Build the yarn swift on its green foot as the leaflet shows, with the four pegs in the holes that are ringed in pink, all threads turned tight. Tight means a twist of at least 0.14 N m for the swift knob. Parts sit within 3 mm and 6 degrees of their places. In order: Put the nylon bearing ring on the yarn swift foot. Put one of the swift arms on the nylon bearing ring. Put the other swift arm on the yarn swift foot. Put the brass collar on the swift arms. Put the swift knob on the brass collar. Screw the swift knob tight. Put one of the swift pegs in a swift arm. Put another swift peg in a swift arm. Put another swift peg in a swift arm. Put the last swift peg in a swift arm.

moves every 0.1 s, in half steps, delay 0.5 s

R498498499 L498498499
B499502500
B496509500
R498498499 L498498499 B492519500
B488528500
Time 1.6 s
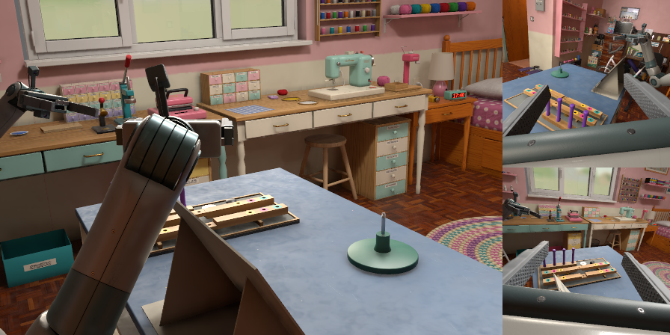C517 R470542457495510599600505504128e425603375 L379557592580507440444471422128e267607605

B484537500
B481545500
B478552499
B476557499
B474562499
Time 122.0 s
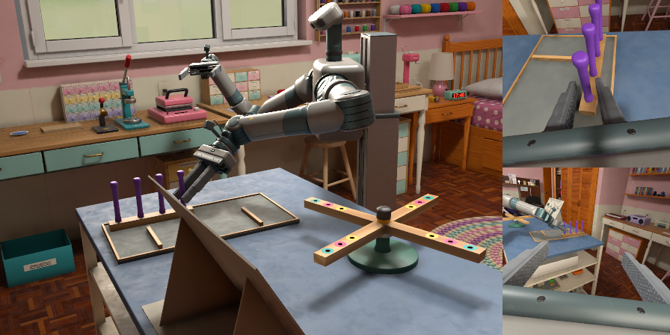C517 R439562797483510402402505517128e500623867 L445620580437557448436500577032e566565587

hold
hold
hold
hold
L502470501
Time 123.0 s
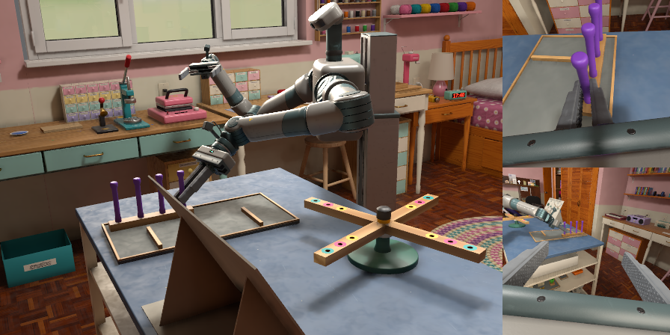C517 R439562797483510402402505517128e500623867 L445620580437557448436500577012e566565587

L595442436500470500500e558444508
L614454428500464500500e565438512
L622466428500462500500e566438516
L627470430500460500500
L630474434500460500500
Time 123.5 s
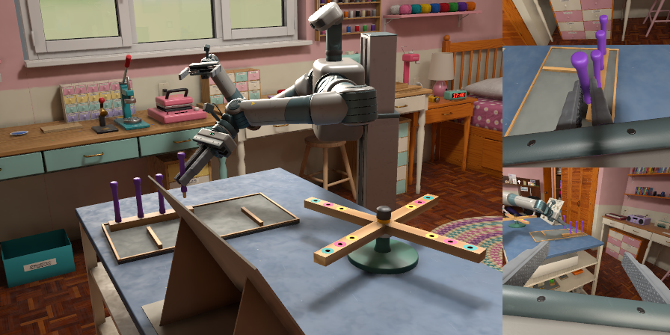C517 R439562797483510402402506517128e500623867 L449605577439557445433500574012e571559587

L634476437500460498500
L636480442500460498500e560454524
L639482446500458498500
L641486454500458500500
L644488457500458500500
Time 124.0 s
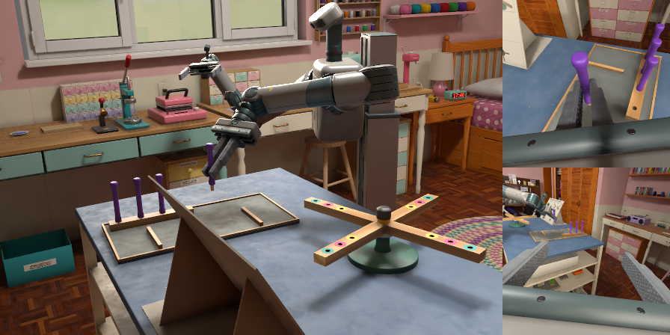C517 R439562797483510402402505517128e500624867 L473598562455557432416499555012e586545590

L643490463500458500500e559464530
L647492469500458498500e557470531
L646496475500460498500e555474531
L647500479500460498500e554476532
L649502485500460500500e554476534
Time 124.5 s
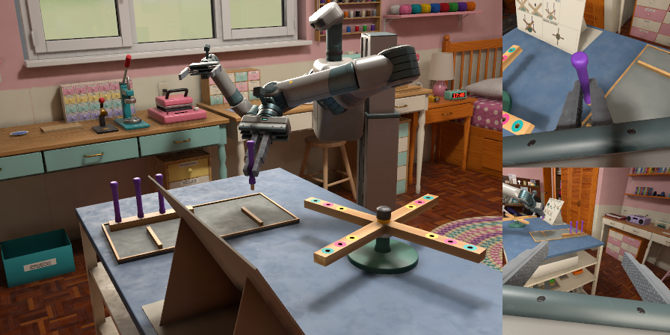C517 R439562797483510402402505517128e500623867 L501595551476557422404499529012e600535596

L650506490500460500500e553476536
L649510495500460500500e550480535
L640514499502462500500e546482534
L601512501502472500500e530492521
L556506502
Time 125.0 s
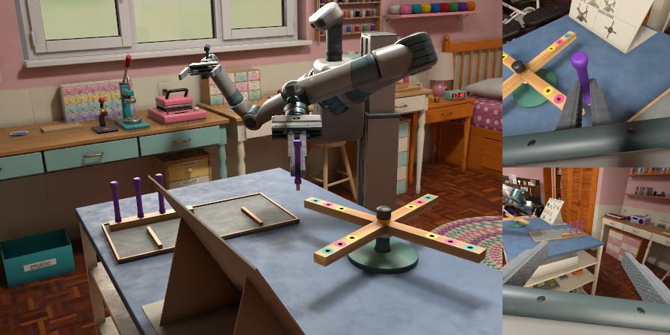C517 R439562797483510402402505517128e500623867 L531594545499557418400500501012e613529603

hold
hold
hold
hold
hold
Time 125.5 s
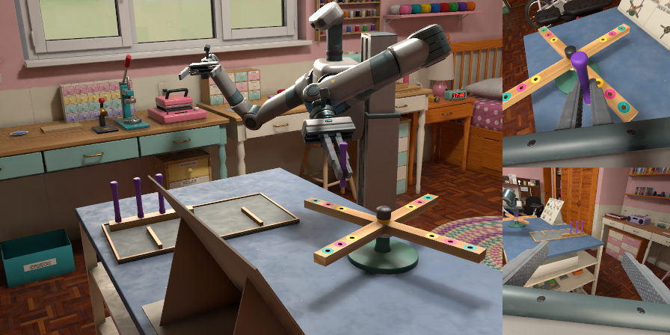C517 R439562797483510402402505517128e500623867 L555597544517558420402500479012e622526610

hold
hold
L500498500
hold
hold
L502498501
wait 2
L468500479
L438502458
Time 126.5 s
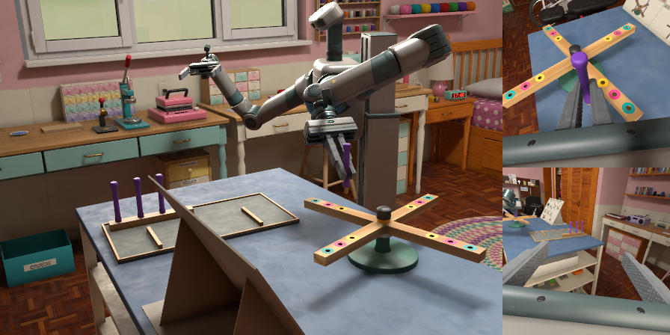C517 R439562797483510402402505517128e500623867 L555597544518558420402500478012e621526609

L426506451
L438508458
L465508476498500500500
L485506489
L495512497e489518488
L500518500
L500524502
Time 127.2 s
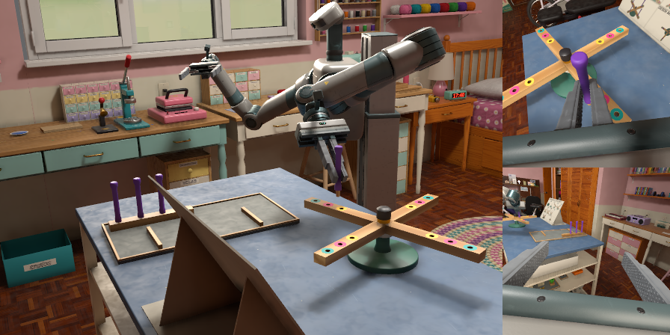C517 R439562797483510402402506517128e500623867 L546598538518558421403500478012e612529603

L500524502
hold
L502508501
hold
hold
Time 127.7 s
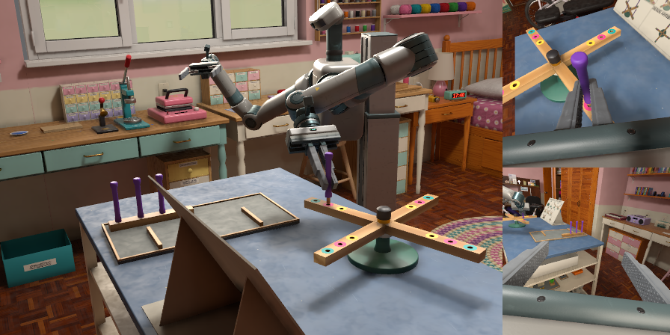C517 R439562797483510402402505517128e500623867 L543601536518557420403500478012e609532601

hold
L502502501
L502506501
hold
L500504502500500500519
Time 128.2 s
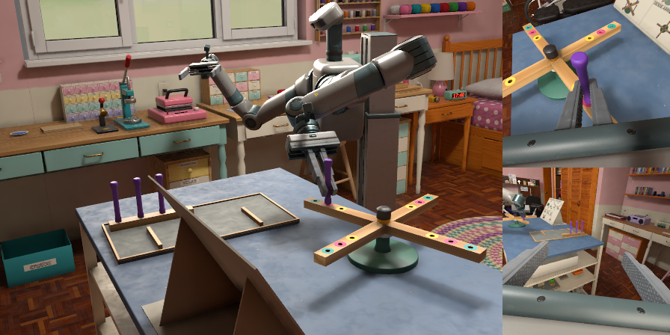C517 R439562797483510402402505517128e500623867 L543604536518557420403500478012e609533600

hold
hold
hold
hold
hold
L498480523
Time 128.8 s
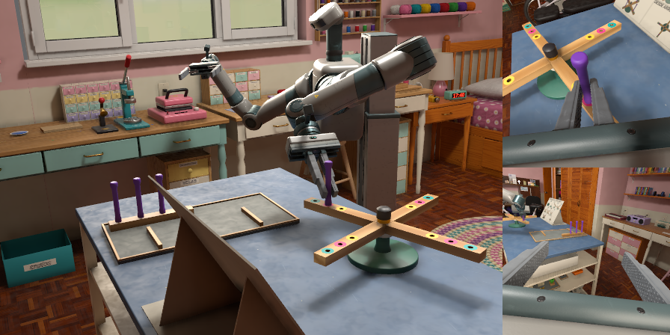C517 R439562797483510402402505517128e500623867 L543605536518557420402500478031e608533600

L487464547500502500500
L461454557498510500500
L429454553498518500500e475504490
L394468539500528500500e460516479
L367480528500536500500e445528471
L354492525500544500500e441532470
L348498527500546500500e438538468
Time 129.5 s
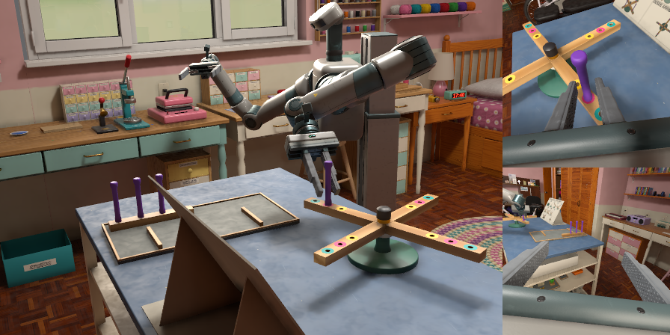C517 R439562797483510402402505517128e500623867 L541602540518558420402500478031e608531601

L347502533500548500500e437540471
L348504537498548500500e435544471
L350510545498548500500e435548473
L353512548499548502500e436552475
L355516556500546502500
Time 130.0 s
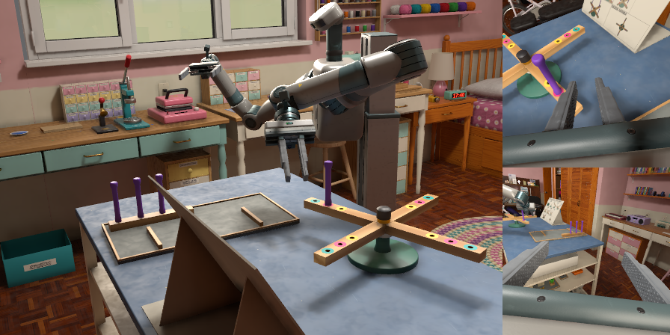C517 R439562797483510402402506517128e500623867 L518597547500557418400500500031e599536596

L356520560500546502500
L360524567500548502500
L364528572499548502500
L369530577499546502500
L372536580498546500500
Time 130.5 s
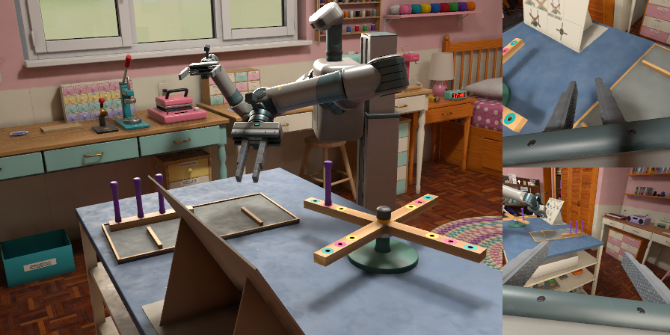C517 R439562797483510402402505517128e500623867 L487600555474557422405501533031e585546590

L375540584500544500500
L385542581500542502500
L421530562500530502500
L459516535
hold
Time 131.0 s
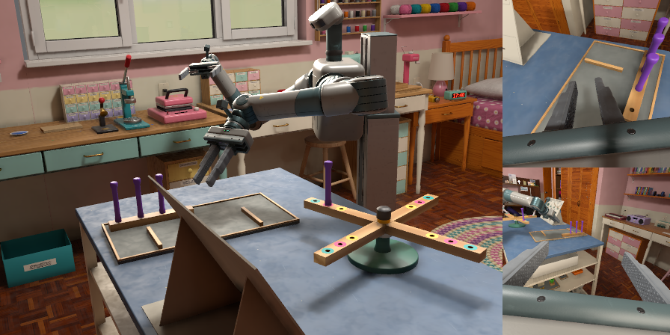C517 R439562797483510402402505517128e500623868 L458605569450557435421500561031e571559587

hold
L500498502
hold
L492506494
L477518481
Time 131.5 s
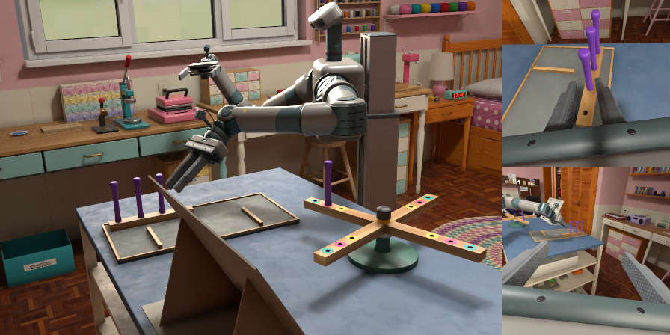C517 R439562797483510402402505517128e500623867 L440612581437557447436500577031e563569587

L463530470
L458536463
L465532468
L476522477
L484512487
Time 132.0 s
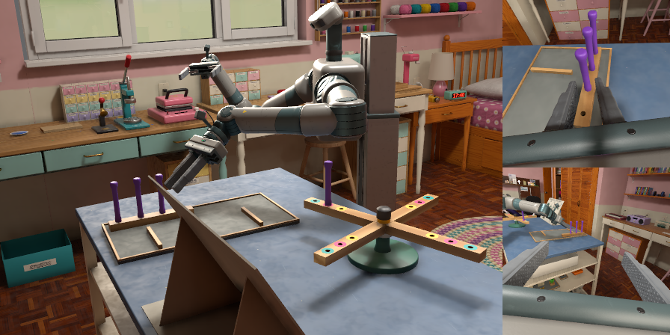C517 R439562797483510402402505517128e500623868 L439613580437557448436500577031e562570587

hold
hold
hold
L502496501500500500468
hold
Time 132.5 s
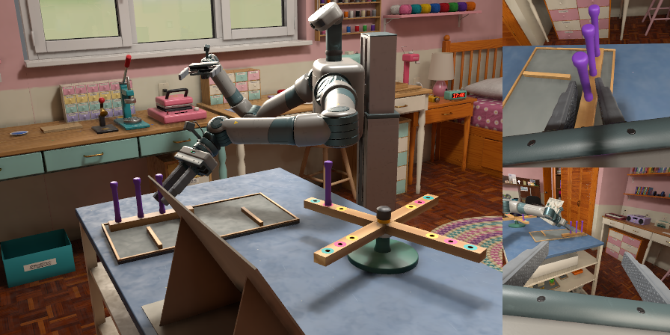C517 R439562797483510402402505517128e500623868 L432620574437558448436500577031e557576587

hold
hold
hold
hold
L502470501
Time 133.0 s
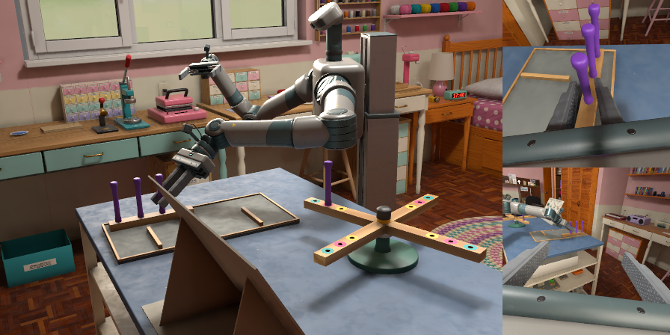C517 R439562797483510402402505517128e500623868 L431620574437557448436500577012e556576588

L502442501
L508418500
L518414499500496500500
L553422490498484500500
L591434483500470500500
L624450476500460500500
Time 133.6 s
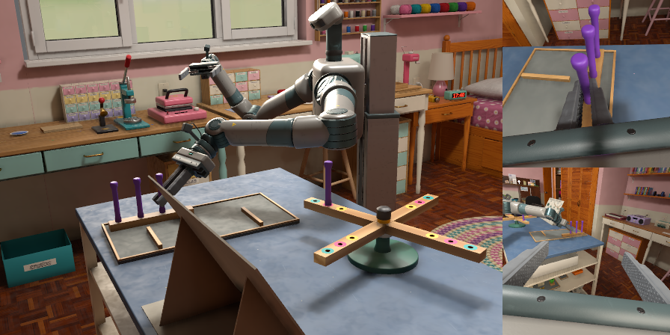C517 R439562797483510402402506517128e500623868 L431617574437557448436500577012e556576587

L642462474500456500500
L650472474500454500500e562442501
L652476473500452500500e561448503
L652480473500450500500e557450506
L654482473500450498500e556448508
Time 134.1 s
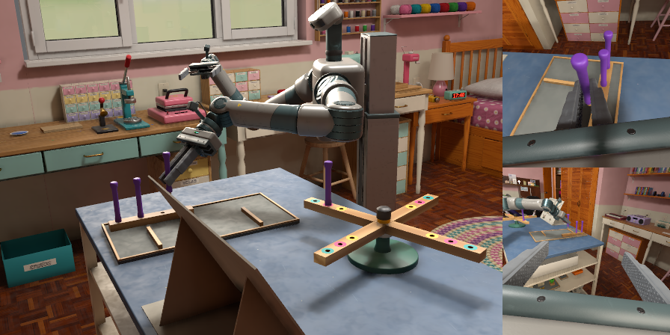C517 R439562797483510402402505517128e500623867 L443603571444557440427500569012e562568587

L655484475500450498500e556448510
L655482477500450498500e557452512
L657484476501450498500e557456514
L657486476501450498500
L658488478500450500500
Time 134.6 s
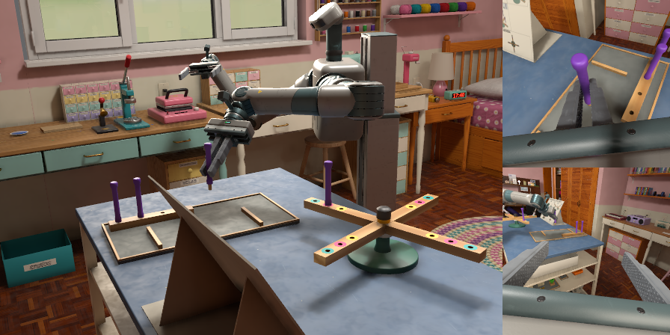C517 R439562797483510402402505517128e500624867 L473598566465557425409499542012e576555588

L656490481500450500500
L656490481500450500500e560434532
L656492481502450500500e552418542
L656492481502450500500e549410547
L655494483500450500500e544410551
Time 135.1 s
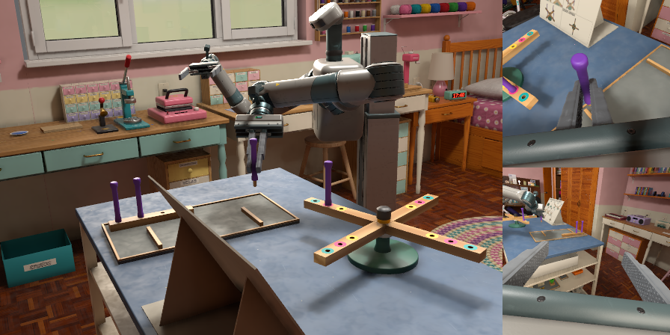C517 R439562797483510402402505517128e500623867 L504595561492557418400500509012e590545591

L655494483500452500500e540418552
L655496485500452500500
L655496485502452500500
L654498487500452500500
L654500487500452500500e548484533
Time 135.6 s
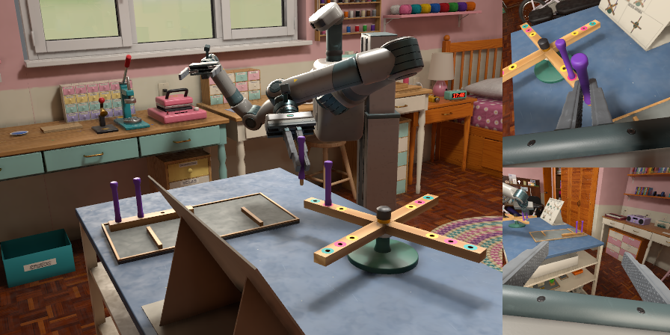C517 R439562797483510402402505517128e500623867 L535594556520557421403499475012e602529600

L652502488500452498500e547490529
L652504488500450500500e546496527
L650506488500452500500e541498525
L650510488500452500500e539500523
L642512490500454500500e534502520
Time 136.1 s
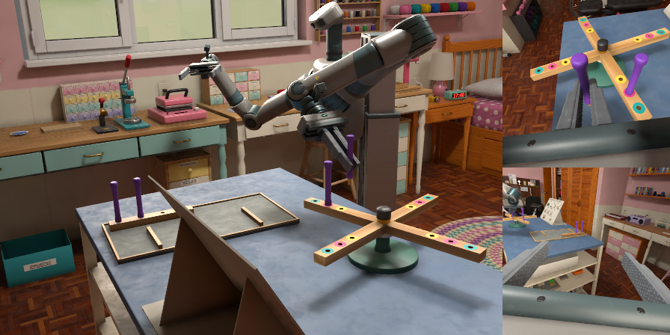C517 R439562797483510402402505517128e500623867 L566594553545557432417499445012e612519609

L602510495500468500500e522504513
L555504498500482500500e512502505
hold
hold
L502498501
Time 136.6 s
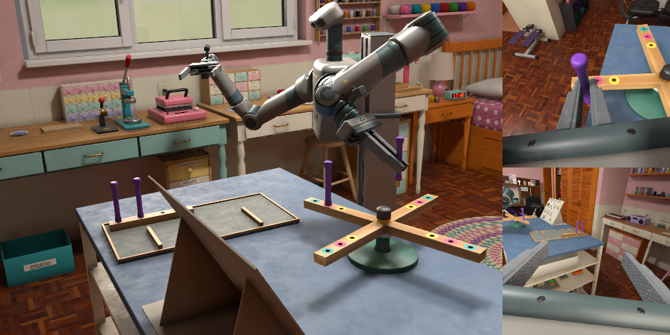C517 R439562797483510402402505517128e500623867 L597596550565557451440500420012e622518614

hold
L497498480
L488500443
L481502418
L482506420
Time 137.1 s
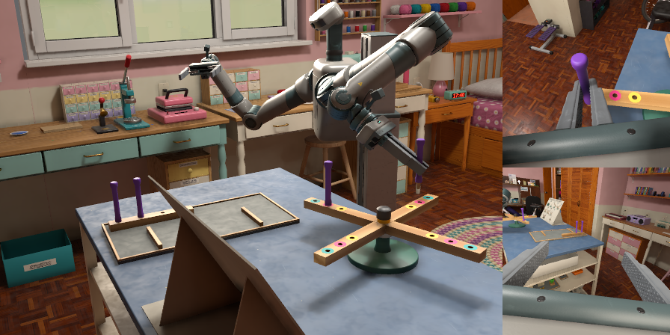C517 R439562797483510402402506517128e500623867 L603597550569557456447500415012e623519615

L487508441500502500500
L494508469
L499510488e495516489
L501516498
L500522500
L500524500
